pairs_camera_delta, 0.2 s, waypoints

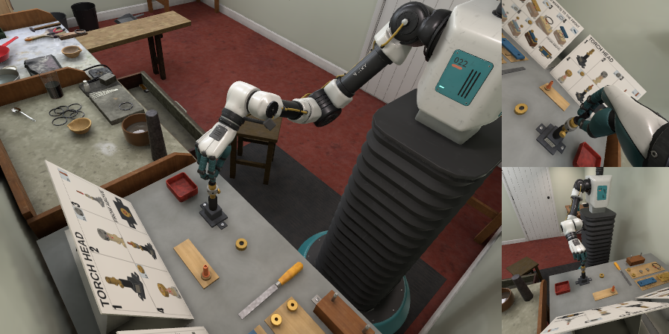R -102 22 880, -19 80 56, -57 38 -73, 5, tips 15 38 124, 24 55 126, 6 59 124, -10 40 61, -21 40 55. Base. Camera 828, 6 -70 -71

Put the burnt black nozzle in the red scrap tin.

position x=+0 y=-1 z=-2 grip=-5 thumb thumb_x=+1 thumb_y=+7 thumb_z=-2 index index_x=-1 index_y=-5 index_z=-2 middle middle_x=+0 middle_y=-4 middle_z=-1 ring ring_x=+0 ring_y=+0 ring_z=-2 little little_x=+0 little_y=+0 little_z=-2 | base forward=+0 left=+0 turn_left=+0.0
